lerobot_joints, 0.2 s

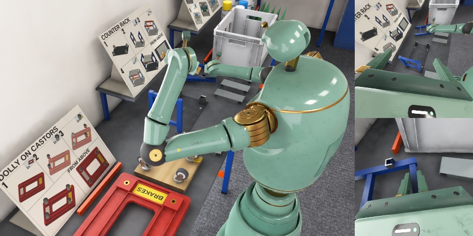R joints 51 29 -43 66 20 -96 -67, 647 -441 43, 43 -71 -56, -85 -53 3, 18. L joints 77 52 -15 131 -119 109 -36, 413 182 461, 54 -65 -54, -84 -43 -33, 110. Torso joints 305. Base. Camera -228 993 1074, 48 -60 -64, -77 -63 1
{"right_j1.pos": 51.3, "right_j2.pos": 28.7, "right_j3.pos": -43.3, "right_j4.pos": 65.7, "right_j5.pos": 19.5, "right_j6.pos": -95.8, "right_j7.pos": -67.2, "right_grip.pos": 16, "left_j1.pos": 77.4, "left_j2.pos": 52.4, "left_j3.pos": -14.7, "left_j4.pos": 130.6, "left_j5.pos": -119.0, "left_j6.pos": 108.5, "left_j7.pos": -35.7, "left_grip.pos": 100, "t1.pos": 305.2, "forward.pos": 0.0, "left.pos": 0.0, "turn_left.pos": 0.0}

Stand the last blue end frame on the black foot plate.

{"right_j1.pos": 46.7, "right_j2.pos": 33.5, "right_j3.pos": -39.9, "right_j4.pos": 81.3, "right_j5.pos": 22.7, "right_j6.pos": -107.0, "right_j7.pos": -68.6, "right_grip.pos": 0, "left_j1.pos": 77.4, "left_j2.pos": 52.4, "left_j3.pos": -14.6, "left_j4.pos": 130.8, "left_j5.pos": -118.9, "left_j6.pos": 108.6, "left_j7.pos": -35.6, "left_grip.pos": 100, "t1.pos": 305.4, "forward.pos": 0.0, "left.pos": -0.2, "turn_left.pos": 0.0}
